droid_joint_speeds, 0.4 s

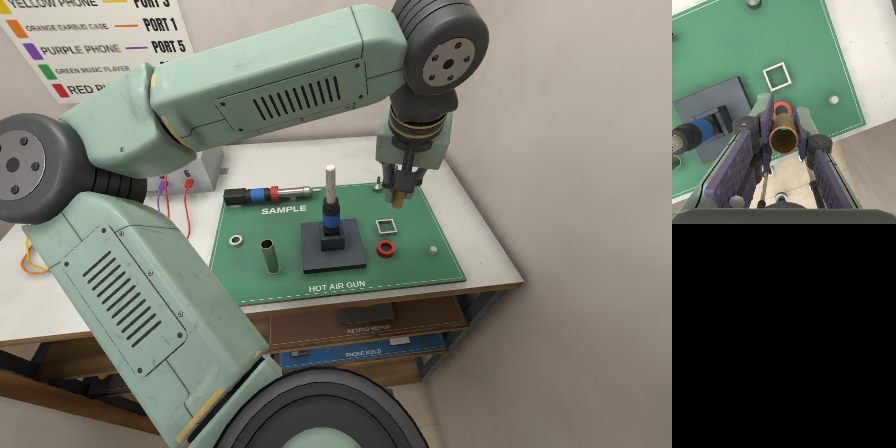R joints -46 110 57 126 71 95 114, 577 -160 996, 29 -13 -95, -37 -93 1, 18. Torso joints 571. Camera 234 -10 1300, 67 -8 -74, -12 -99 0

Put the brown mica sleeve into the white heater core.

[-0.32, 0.09, -0.31, -0.28, -0.19, 0.33, 0.06, 0.89, 0.000]
